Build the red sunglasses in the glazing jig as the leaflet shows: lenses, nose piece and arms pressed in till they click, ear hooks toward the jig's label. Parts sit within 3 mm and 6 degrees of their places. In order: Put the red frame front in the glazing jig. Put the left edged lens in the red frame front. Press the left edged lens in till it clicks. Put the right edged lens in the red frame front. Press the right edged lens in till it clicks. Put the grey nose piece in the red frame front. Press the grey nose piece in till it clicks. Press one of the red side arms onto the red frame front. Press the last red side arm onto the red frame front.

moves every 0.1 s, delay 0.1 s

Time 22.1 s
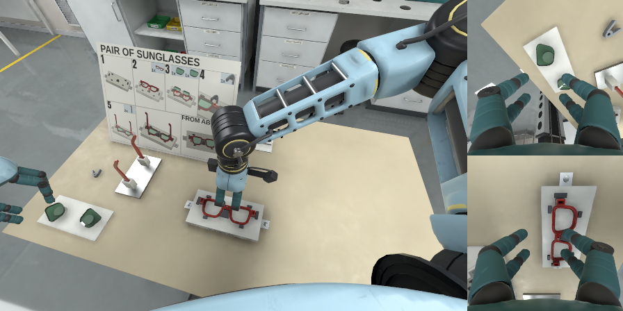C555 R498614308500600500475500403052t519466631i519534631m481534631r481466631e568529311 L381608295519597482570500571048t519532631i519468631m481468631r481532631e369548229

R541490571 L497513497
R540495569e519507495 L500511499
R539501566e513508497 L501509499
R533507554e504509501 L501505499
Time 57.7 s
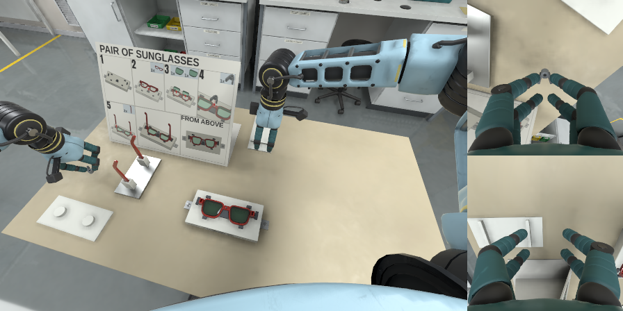C555 R520614349500600500475500403052t519466631i519534631m481534631r481466631e581535308 L391620332496597524401500483014t518515631i519485631m481489630r481512630e372543248

hold
hold
hold
L501488499
L502475498500502500500
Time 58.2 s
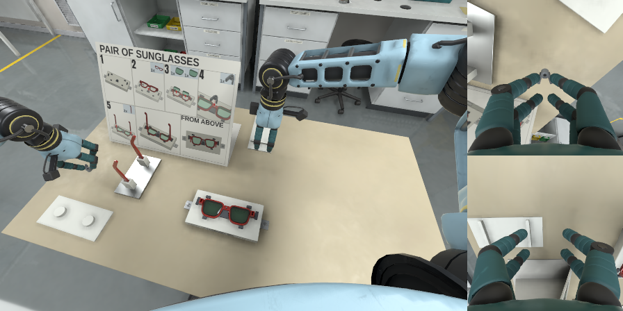C555 R520614349500600500475500403052t519466631i519534631m481534631r481466631e581535308 L391618332496597524401500483014t518515631i519485631m481489630r481512630e372543248

L506455497500508500500
L511441495500517501500
L519435492500527501500
L526438490500535500500
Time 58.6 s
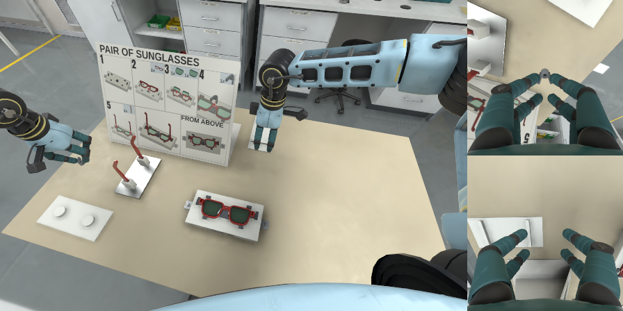C555 R520614349500600500475500403052t519466631i519534631m481534631r481466631e581535308 L392606331498597524400500491014t518515631i519485631m481489630r481512630e372541245

L532448488499540500500e502486499
L535457487499543500500
L538466486499545500500
L540473485499545500500
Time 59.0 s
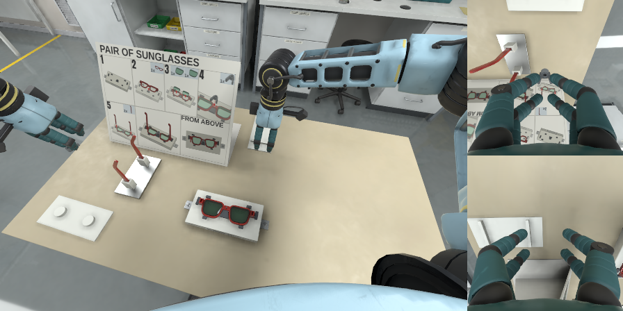C555 R520614349500600500475500403052t519466631i519534631m481534631r481466631e581535308 L402587328507597523406499534014t518515631i519485631m481489630r481512630e372537243

L542481484499545500500
L543486484499546500500
L544490484500546500500
L544494483500546500500e508491517
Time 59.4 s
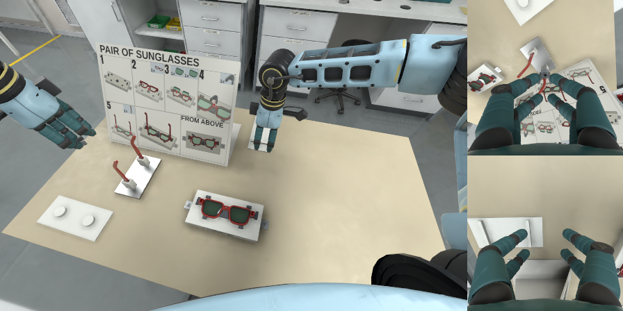C555 R520614349500600500475500403052t519466631i519534631m481534631r481466631e581535308 L414580323516597517431499572014t518515631i519485631m481489630r481512630e373535245

L545498483500545500500
L545500483500545500500
L546503483499546500500
L546506483499546499500
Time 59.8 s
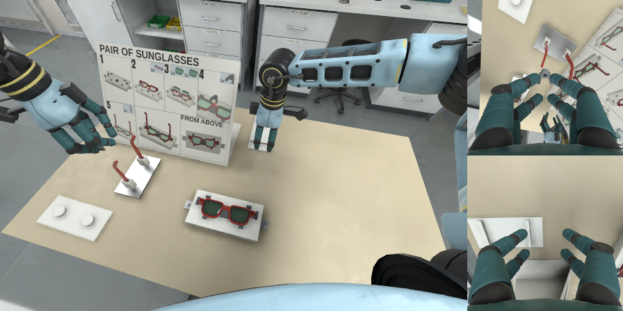C555 R520613349500600500475500403052t519466631i519534631m481534631r481466631e581535308 L430578317522598505485499599014t518515631i519485631m481489630r481512630e375532251

L546509483499545499500
L546511483500545499500e519495531
L546513482500545499500e523494533
L547515482500545499500e525496534
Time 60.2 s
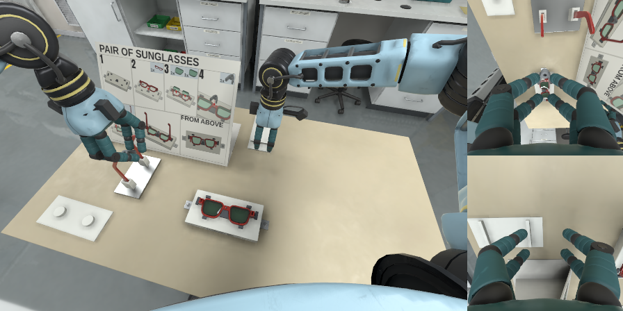C555 R520614349500600500475500403052t519466631i519534631m481534631r481466631e581535308 L446581311521598492538500593014t518515631i519485631m481489630r481512630e381530261

L547517482500544499500
L546519483500544499500
L546521483501544499500
L546523483501544499500
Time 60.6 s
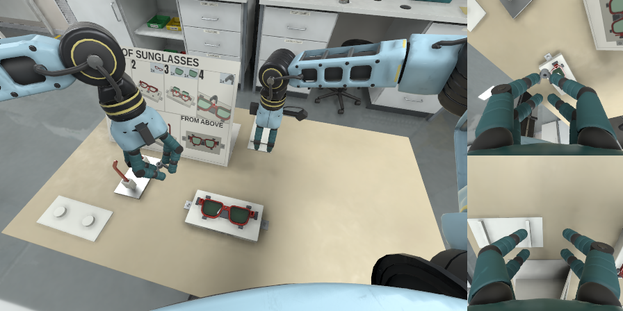C555 R520614349500600500475500403052t519466631i519534631m481534631r481466631e581535308 L462587305514597482580500560014t518515631i519485631m481489630r481512630e390530273

L546526482501543499500
L545529482500543499500
L543532483500542499500
L540535484500539499500e548515525
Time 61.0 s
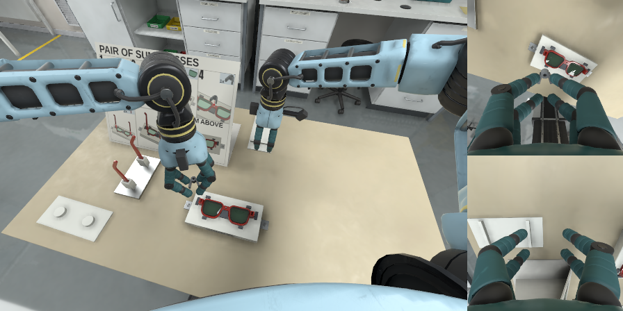C555 R520614348500600500475500403052t519466631i519534631m481534631r481466631e581535307 L475594300504598478598500518014t518515631i519485631m481489630r481512630e404533285

L533538487501528499500
L525538489501516499500
L514531494
L506523496
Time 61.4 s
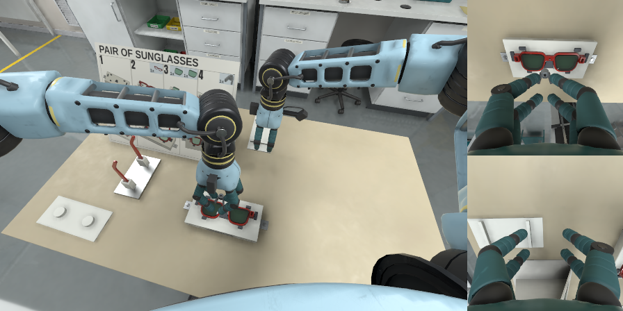C555 R520614348500600500475500403052t519466631i519534631m481534631r481466631e580535307 L489608295495597478597499475014t518515631i519485631m481489630r481512630e418538292

L500515498
L499510499
L499506499
L500504499
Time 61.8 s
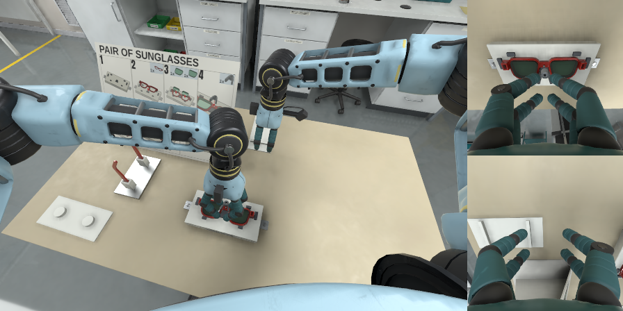C555 R520614348500600500475500403052t519466631i519534631m481534631r481466631e581535307 L491615294495597478596499473014t518515631i519485631m481489630r481512630e420542293

hold
hold
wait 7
L498500499
hold
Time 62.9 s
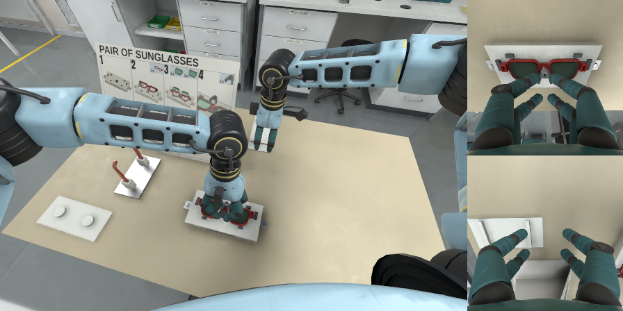C555 R520614349500600500475500403052t519466631i519534631m481534631r481466631e581535307 L491616294495598478596499474014t518515631i519485631m481489630r481512630e421542293

L498500499
hold
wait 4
L499501498
L499503498
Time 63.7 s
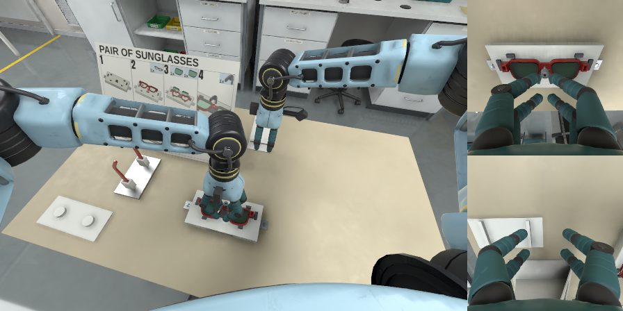C555 R520614349500600500475500403052t519466631i519534631m481534631r481466631e581535307 L490616294495598478596499474014t518515631i519485631m481489630r481512630e420542293

L499505498500501500500
L499506498
L499507498
L499507498
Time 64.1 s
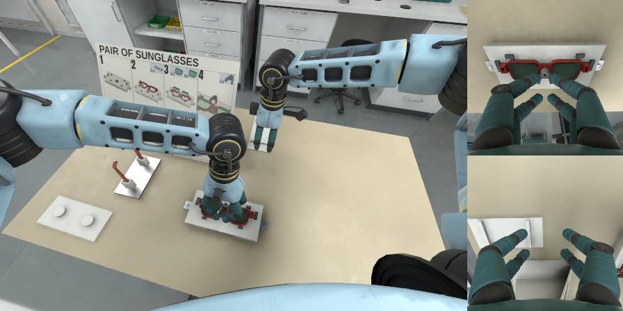C555 R520614349500600500475500403052t519466631i519534631m481534631r481466631e581535307 L490618294495597478596499473014t518515631i519485631m481489630r481512630e420543294

L499506498
L499505499
hold
Lt500497499i500503499
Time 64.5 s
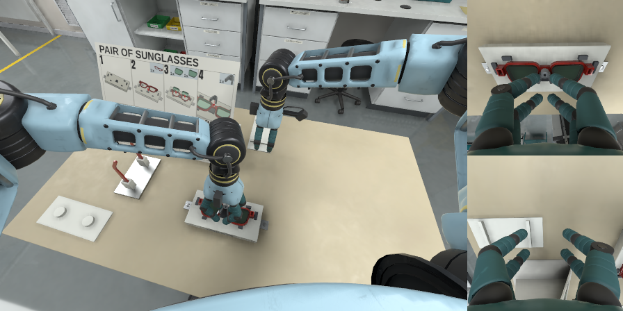C555 R520614348500600500475500403052t519466631i519534631m481534631r481466631e581535307 L490620294495597478596499473014t518515631i519485631m481489630r481512630e420544294

Lt500499500i500501500
Lt500501500i500499500m500499500r500501500
Lt500503500i500497500m500496500r500504500
Lt500503500i500497500
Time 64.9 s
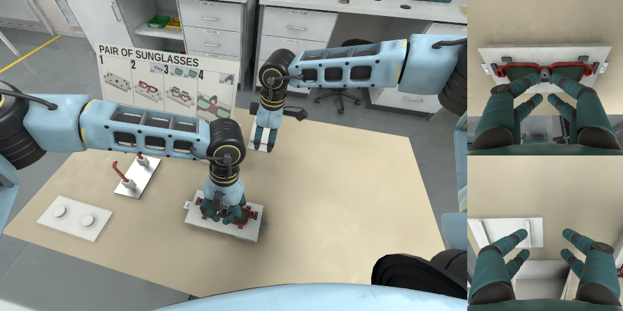C555 R520614349500600500475500403052t519466631i519534631m481534631r481466631e581535308 L490620294495597478596499473016t518516631i519483631m481488630r481512630e420544294

hold
L500500498i500499500m500497501r500503501
Lt500501500m500497501
Lm500497501r500502501
hold
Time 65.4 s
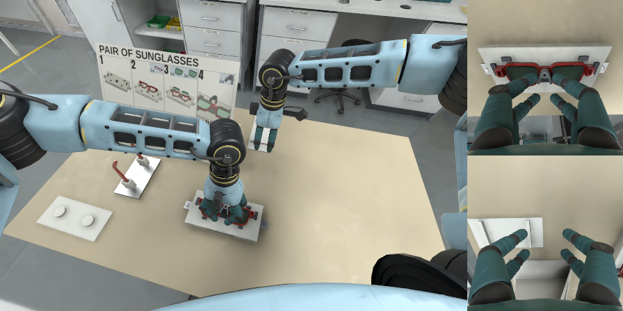C555 R520614348500600500475500403052t519466631i519534631m481534631r481466631e581535307 L490620294495597478596499473021t518518631i519481631m481484631r481517631e421544294

Lr500501500
Lm500499500r500501500
Lr500501500
hold
L499499499
L499495499
L499491499t500494500i500505500m500505500r500495500
L500489500
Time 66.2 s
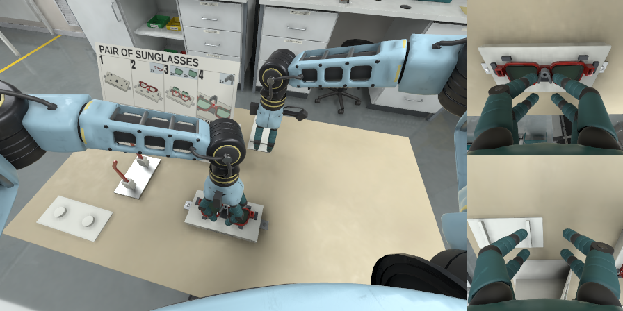C555 R520614348500600500475500403052t519466631i519534631m481534631r481466631e581535307 L490620294495597478596499473021t518519631i519481631m481482631r481518631e420544294

L500491501t500494500i500505500r500495500
L500494501t500494500i500505500m500505500r500495500
L500497501t500494500i500505500m500505500r500495500
L500499501t500494500i500505500r500495500
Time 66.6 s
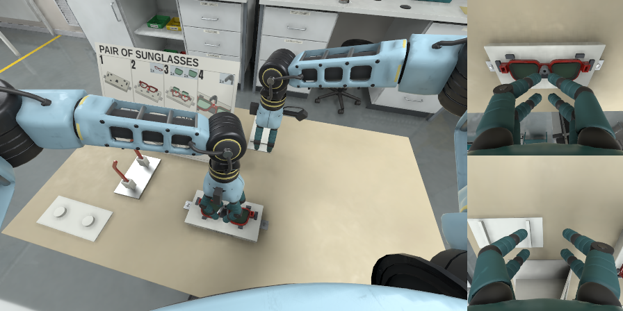C555 R520614349500600500475500403052t519466631i519534631m481534631r481466631e581535308 L490617294495597478596499473007t518510631i519487631m481488631r481512631e420543293

L500500501t500495500i500505500m500505500r500495500
L500502500i500505500m500505500r500495500
L499503500i500505500m500505500r500496500
L499504499t500496498i500505498m500503498r500496498
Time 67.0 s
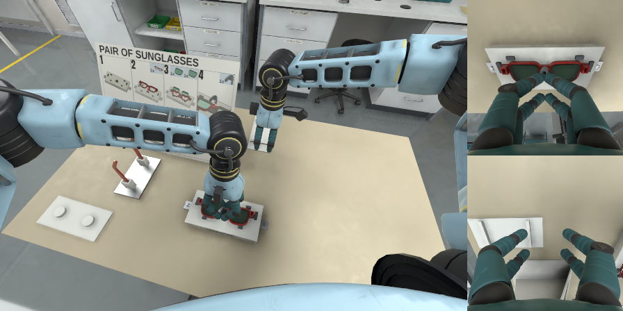C555 R520614348500600500475500403052t519466631i519534631m481534631r481466631e581535307 L490617295495597478596499473000t518506632i519492632m481493631r481507631e420543294

L499505499t500495498i500506497m500505498r500495498
L500507499
L500508499i500506497m500505498r500495498
L499510499t500493497i500510496m500508497r500492496
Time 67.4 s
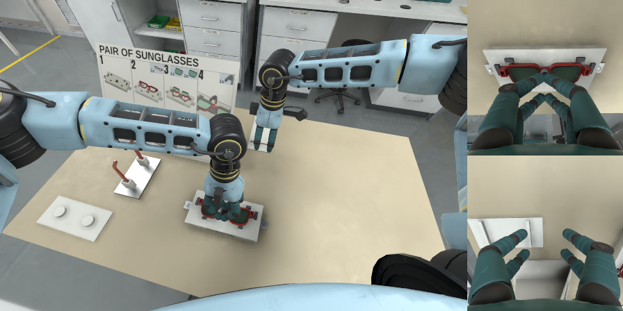C555 R520614349500600500475500403052t519466631i519534631m481534631r481466631e581535308 L490619295495597478596499473000t518505631i519492632m481493631r481506631e421544294

L499512499m500508496r500491496
L498513499
L498514499
L498514499
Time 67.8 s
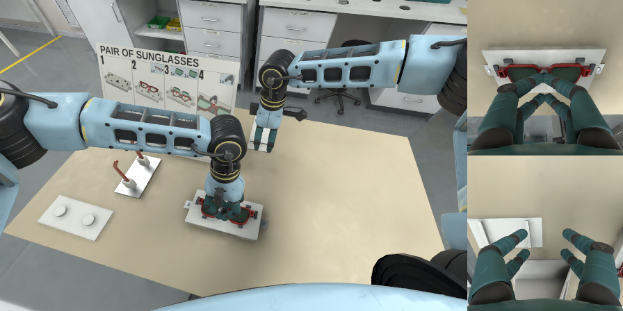C555 R520614349500600500475500403052t519466631i519534631m481534631r481466631e580535309 L491619296495598480596499473000t518504631i519491631m481494631r481506631e421544295

hold
hold
L498505499
L497495499498499500500m500507497
L491475501499494500500t501500499i500505498m500502498r500498498
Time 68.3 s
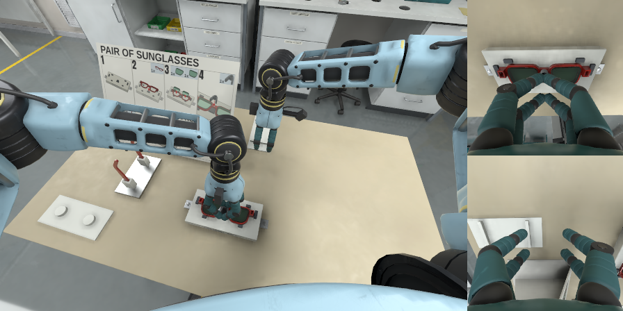C555 R520614349500600500475500403052t519466631i519534631m481534631r481466631e580535309 L491619296495598480596499473000t518504631i519491631m481494631r481506631e421544295

L484455503500486500500t501511500i500493499m500491500r500509500
L472444505503476500500t500518500i500486499m500484500r500516500
L461446507504469500500t500516501i500485501m500485501r500516501e455470475
L452453511504464501500e449473468
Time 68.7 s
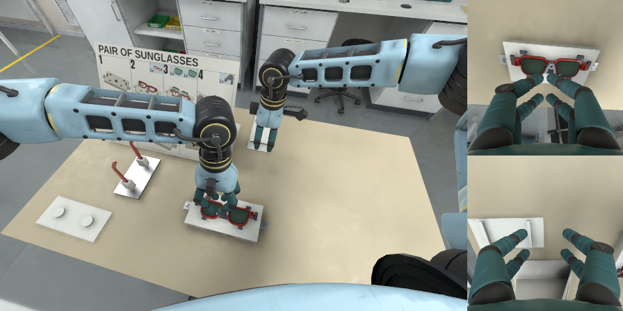C555 R520614348500600500475500403052t519466631i519534631m481534631r481466631e580535307 L486607296499598480599499486010t519514631i519487630m481487631r481512631e413538290

L447459514504461501500i500495500r500505500
L444465516504460502500t500501500i500498500
L442469516504460503500
L441472516504461504500
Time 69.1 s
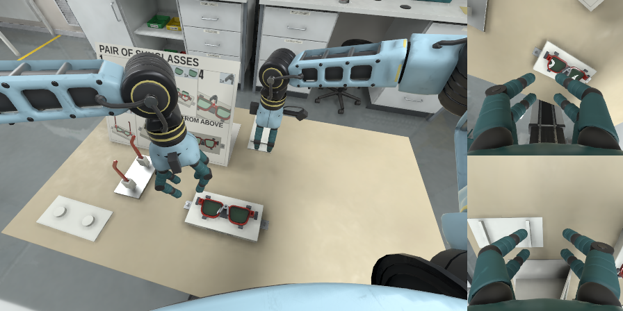C555 R520614349500600500475500403052t519466631i519534631m481534631r481466631e581535307 L469593301506599487595498530029t519523632i519477631m481478631r481523631e396530279

L441474515504461504500
L441477515504460505500
L441480516503460505500e479496467
L441485516502460506500e483499472
